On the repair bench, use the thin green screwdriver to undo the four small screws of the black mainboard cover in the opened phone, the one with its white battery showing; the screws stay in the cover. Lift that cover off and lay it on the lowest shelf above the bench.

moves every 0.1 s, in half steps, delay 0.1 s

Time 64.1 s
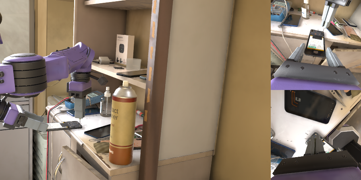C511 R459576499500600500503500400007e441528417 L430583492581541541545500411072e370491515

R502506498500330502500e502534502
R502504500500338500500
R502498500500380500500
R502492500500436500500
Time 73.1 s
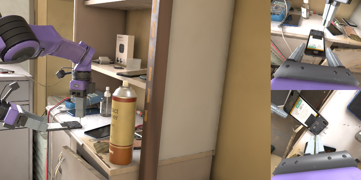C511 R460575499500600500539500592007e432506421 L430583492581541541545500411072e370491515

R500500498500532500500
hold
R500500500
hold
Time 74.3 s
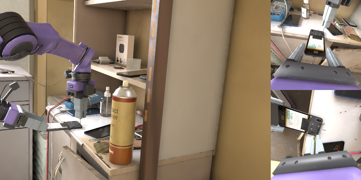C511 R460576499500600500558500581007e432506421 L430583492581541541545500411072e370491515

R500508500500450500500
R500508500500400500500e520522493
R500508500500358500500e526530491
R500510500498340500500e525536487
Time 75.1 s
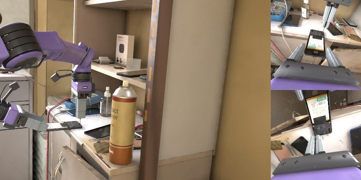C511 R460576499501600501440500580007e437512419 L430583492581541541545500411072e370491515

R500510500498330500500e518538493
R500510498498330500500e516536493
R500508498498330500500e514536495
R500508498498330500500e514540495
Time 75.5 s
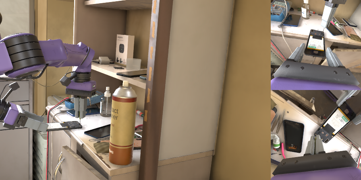C511 R460576499501600501400501503007e439517417 L430583492581541541545500411072e370491515

R500510498498328500500e512542495
R500508498498328500500e510542495
R500508498498328500500e508540496
R500508498498330500500e506538500
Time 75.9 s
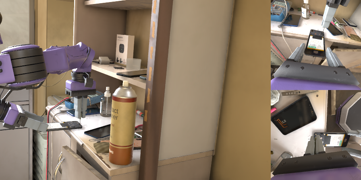C511 R459576499500600501436501423007e441523417 L430583492581541541545500411072e370491515

R502508498498330500500e504536500
R502508498500330500500e506536498
R502508498500330500500e504536502
R502508498500330500500e504536498
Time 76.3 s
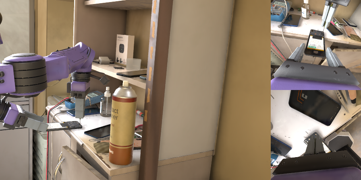C511 R459576499500600500520500402007e441528417 L430583492581541541545500411072e370491515

R502506498500330500500e502536500
R502504498498338500500
R502498500500380500500
R502492500500436500500
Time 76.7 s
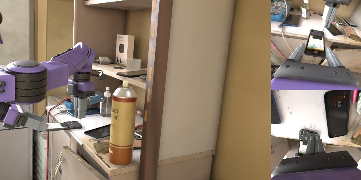C511 R459576499500600500586500449007e441532417 L430583492581541541545500411072e371491515

R502492500500518500500e500492498
R500492500500586500500e500482500 Le496502502
R500496500500634500500e500476496
R500498500500656500500
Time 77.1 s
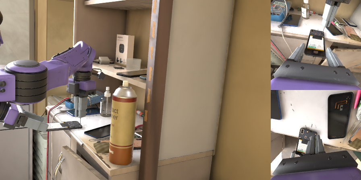C511 R460575499500600500571500430007e441530417 L430583492581541541545500411072e371491515

R500498500500664500500e498468498
R500498500500668500500
R500500500502668500500e498468500
R500498500502668500500
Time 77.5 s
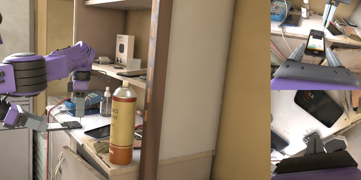C511 R460575499500600500491500400007e441525417 L430583492581541541545500411072e370491515

R500498500502668502500e498472500
R500498500500670502500
R500500500500670502500
R500500500500670500500e490468505
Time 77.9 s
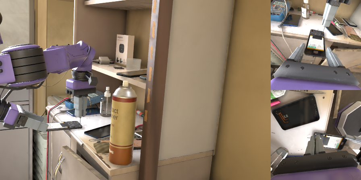C511 R460575499500600500416500445007e440520417 L430583492581541541545500411072e370491515

R500500500500668500500
R502500500500668500500
R502498500500668500500e484468507
R502498500502668500500
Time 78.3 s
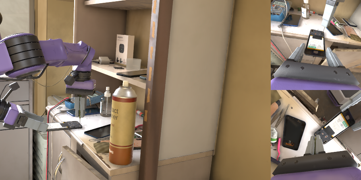C511 R460575499500600500405500531007e438514418 L430583492581541541545500411072e370491515

R502500500502668500500
R500500500500668500500e480470507
R502500498500670500500
R502498498500670500500
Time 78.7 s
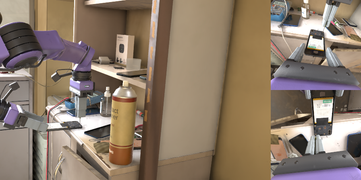C511 R460575499501600500465500594007e435510419 L430583492581541541545500411072e370491515

R500500498502670500500e481472511
R500502498502660500500
R500502500502618500500
R500502500500570500500
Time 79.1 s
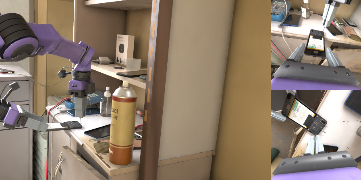C511 R460575499501600500546500589007e432505421 L430583492581541541545500411072e370491515

hold
hold
hold
hold
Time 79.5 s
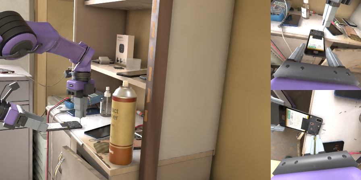C511 R460575499501600500558500581007e431505421 L430583492581541541545500411072e370491515

hold
R500504500
R500508500
R500512500
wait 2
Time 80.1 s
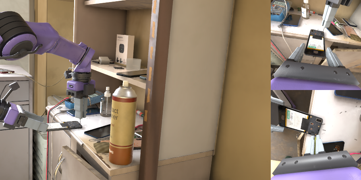C511 R460576499501600500558500582007e431505422 L430583492581541541545500411072e370491515

hold
R500508500500454500500
R500508500500406500500e519520489
R500508500500366500500e525528487
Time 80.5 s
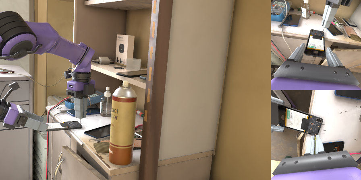C511 R460576499501600500550500587007e432506421 L430583492581541541545500411072e370491515

R500508500500350500500e527530487
R500508500498344502500e523534489
R500508500498342500500e522534491
R498508500498340500500e522536491
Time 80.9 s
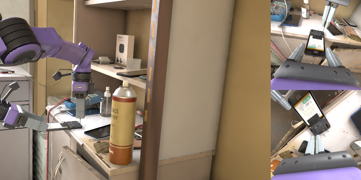C511 R460576499501600501475500597007e436510419 L430583492581541541545500411072e370491515

R498508500498340500500e520536491
R498508500498340500500e518536493
R498508500498340502500e514536493
R500508498498340502500e514536495
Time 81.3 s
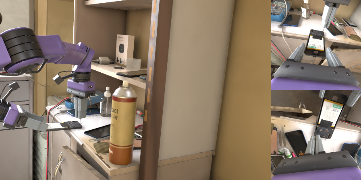C511 R460576499501600501411501546007e438515418 L430583492581541541545500411072e370491515

R500508498498340502500e512534495
R500508498498340500500e512536495
R500508498500340500500e512536495
R500508498500340500500e510534497
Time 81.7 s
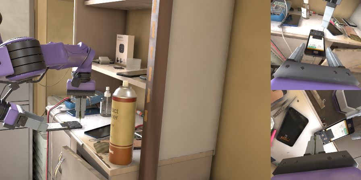C511 R459576499500600501407500464007e440520417 L430583492581541541545500411072e370491515

R500508498500340500500e510538497
R500508498498340500500e506538498
R500508498498340500500e504536498
R502508498500340500500e504532502
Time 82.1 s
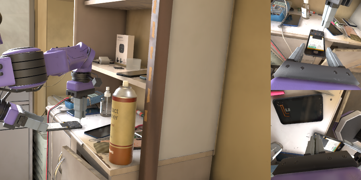C511 R459576499500600500465500406007e441525417 L430583492581541541545500411072e370491515

R502508498500340500500e504532502
R502508498500340500500e504534498
R502508498500340500500e502538504
R502508500500340500500 Le502498498
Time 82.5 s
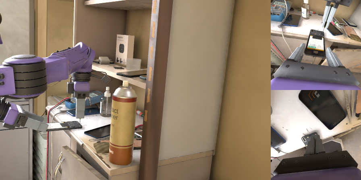C511 R459576499500600500546500411007e441529417 L430582492581541541545500411072e370491515

R502508500500340500500
R502508500500340500500e498532504 Le504496496
R502508500500346500500e498532502
R502506500500368500500e496534504
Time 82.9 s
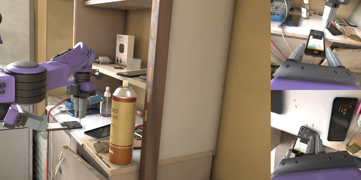C511 R460576499500600500597500476007e441533418 L430583492581541541545500411072e370491515

R502506500500394500500
R502506500500414500500
R500506502500424500500e496520504
R500502502500436500500e489540513
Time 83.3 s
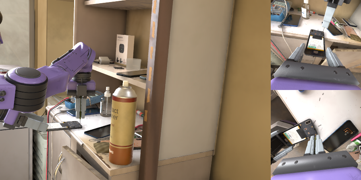C511 R460576499500600500595500533007e441536418 L430583492581541541545500411072e371491515

R500492500
R500484500500478500500
R500484500500490500500
hold
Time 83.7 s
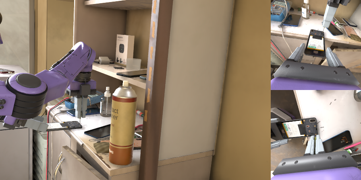C511 R460575499500600500585500553007e440540420 L430583492581541541545500411072e370491515

hold
hold
hold
R500500498500548500500e502498498
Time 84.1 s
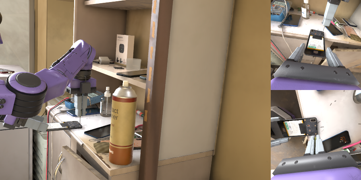C511 R460574499500600500584500554007e439539420 L430583492581541541545500411072e370491515

R500500498500596500500
R500500498500638500500e506482494
R500500500500654500500
R498498500502660500500
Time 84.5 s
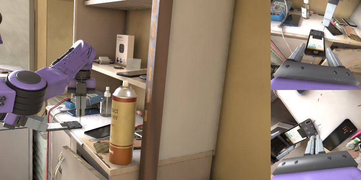C511 R460574499500600500600500499007e440537419 L430583492581541541545500411072e370491515

R496500498502662500500e509474489
R494498498502664500500
R492500496500664502500e506474492
R490498497500664502500e506472492
